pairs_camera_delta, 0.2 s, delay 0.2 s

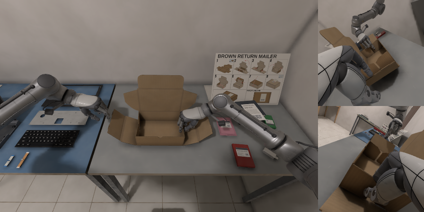R 115 122 730, -28 72 63, -96 -20 -19, 0, tips 17 42 134, 18 55 135, 7 48 67, -11 47 60. L -266 56 680, 29 65 70, -96 20 21, 23, tips 14 -24 134, 16 -78 135, 7 -47 80, -11 -43 71. Base. Head 0 47. Camera 659, 0 -68 -73

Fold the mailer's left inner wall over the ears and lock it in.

R: position x=+0 y=+5 z=+5 rotation rx=-1.1 ry=+0.0 rz=+0.1 thumb thumb_x=+2 thumb_y=+23 thumb_z=-10 index index_x=+5 index_y=-25 index_z=-12 middle middle_x=+0 middle_y=+0 middle_z=+0 ring ring_x=+0 ring_y=-1 ring_z=+1 | L: position x=+10 y=+26 z=+28 rotation rx=-0.1 ry=+2.7 rz=-2.5 thumb thumb_x=+0 thumb_y=+0 thumb_z=+0 index index_x=+0 index_y=+0 index_z=+0 middle middle_x=+0 middle_y=+0 middle_z=+0 ring ring_x=+0 ring_y=-1 ring_z=-1 | base forward=+0 left=+0 turn_left=+0.0
